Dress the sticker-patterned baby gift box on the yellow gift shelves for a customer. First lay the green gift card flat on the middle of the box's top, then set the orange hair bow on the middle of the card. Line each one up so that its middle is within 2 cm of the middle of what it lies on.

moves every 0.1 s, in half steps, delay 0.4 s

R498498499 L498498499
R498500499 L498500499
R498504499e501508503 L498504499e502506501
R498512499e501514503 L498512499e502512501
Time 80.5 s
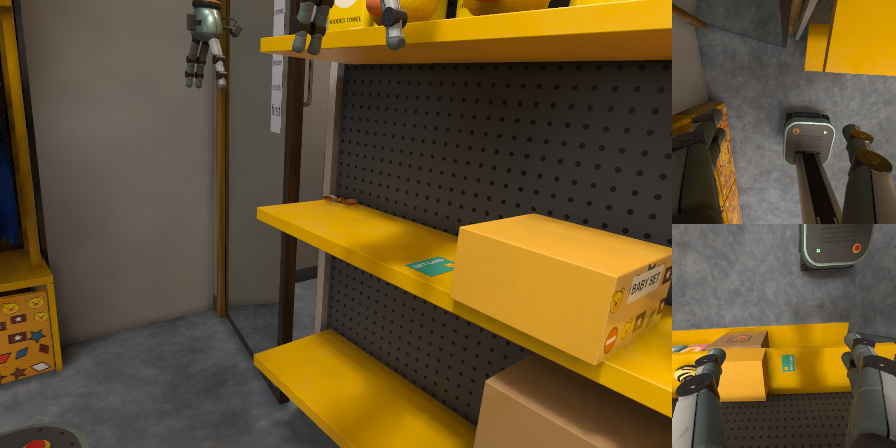C516 R498486380500600500437500577126t500425646i512574647m488574647e445454328 L425498509500600500563500423126t500575645i512426647m488426647e364454460

R496518498e501522503 L498520499e502520501
R498524499e501528503 L498524499e502526501
R498532499e501536503 L498532499e502534501
R498538499e500542504 L498538499e501540503
R498544499e498546504 L498544499e502542501
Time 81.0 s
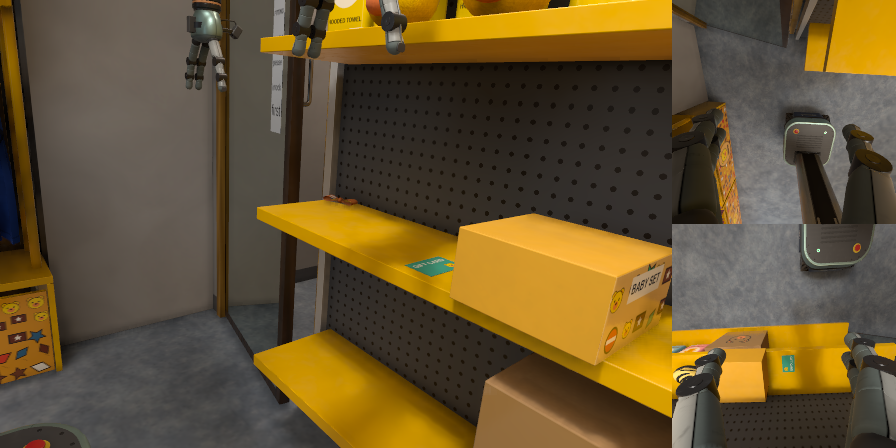C516 R498487380500600500437500577126t500425646i512574647m488574647e445456328 L425500509500600500563500423126t500575645i512426647m488426647e364455460

R498550499e497546503 L498550499e502544501
R498552499e497546503 L498552499e500544500
R496546498e498546504 L498546499e501542503
R496542500e498546504 L497542501e501542503
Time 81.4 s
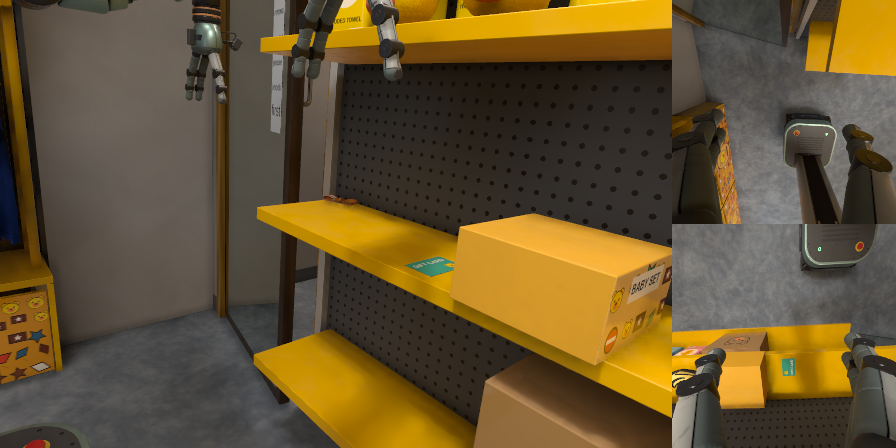C516 R498494380500600500437500577126t500425646i512574647m488574647e445462328 L425506509500600500563500423126t500575645i512426647m488426647e364462460

R497540501e500544504 L497540501e501542503
R498542499e501544503 L498542499e502542501
R498542499e501544503 L498542499e502544501
R498544499e501546503 L498544499e502544501
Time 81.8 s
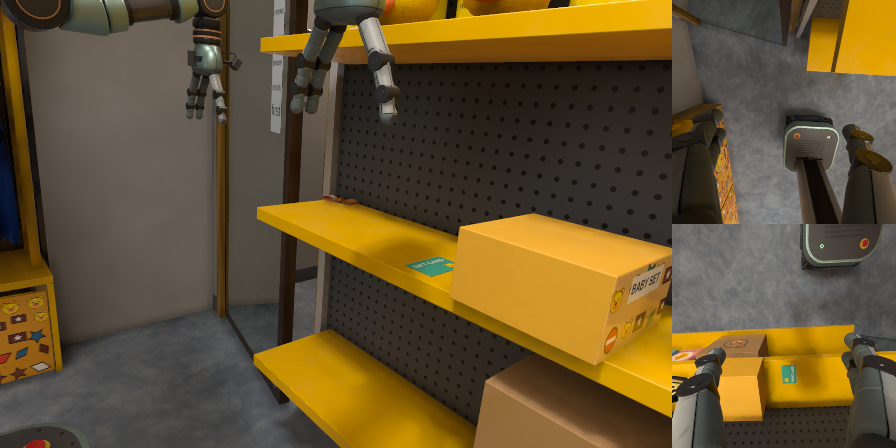C516 R498506380500600500437500577126t500425646i512574647m488574647e444474328 L425518509500600500563500423126t500575645i512426647m488426647e364474460

R498542499e500544504 L498544499e500544500
R498540499e501544503 L498542499e502542501
R498542499e501544503 L496544498e502544501
R498540499e501544503 L498540499e501542503
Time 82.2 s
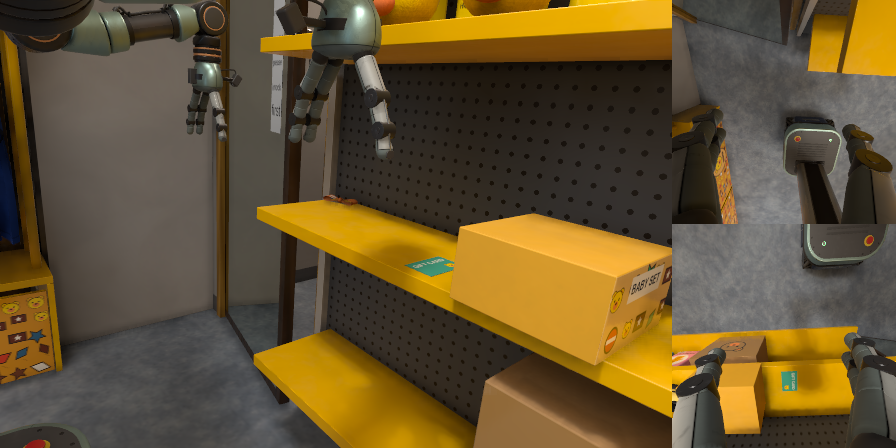C516 R498515380500600500437500577126t500425646i512574647m488574647e444483328 L425527509500600500563500423126t500575645i512426647m488426647e364483460

R498540499e501544503 L498540499e501544503
R497542501e500544504 L498540499e501542503
R498544499e500544504 L498544499e502544501
R498542499e501544503 L498542499e502542501
